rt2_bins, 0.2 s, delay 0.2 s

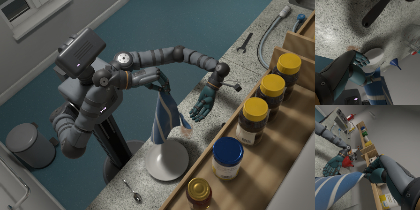R 417 88 1359, 52 23 -82, 26 87 41, 0, tips 14 45 124, 22 50 126, 4 44 124, -13 47 121, -28 49 110. L 471 187 1107, -11 -99 -1, -7 0 100, 42, tips 15 -18 124, 21 -75 125, 4 -76 125, -12 -76 121, -27 -77 109. Camera 866 -317 2136, -45 36 -82, 76 64 -14

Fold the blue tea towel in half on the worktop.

0 128 128 128 128 128 128 255 128 128 128 128 128 128 128 128 128 128 128 128 128 128 128 128 128 128 128 130 129 144 128 128 128 128 128 128 128 128 128 128 128 128 128 128 128
